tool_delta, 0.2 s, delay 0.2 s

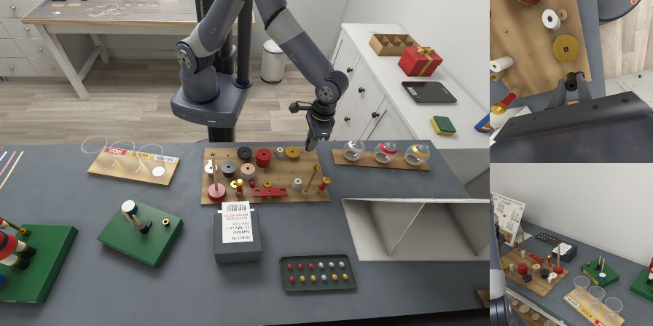R 244 594 543, 0 100 0, -6 0 100, 22. Base. Camera 667, 3 79 61, 100 -3 0

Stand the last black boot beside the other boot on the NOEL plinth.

R558473427500500506478
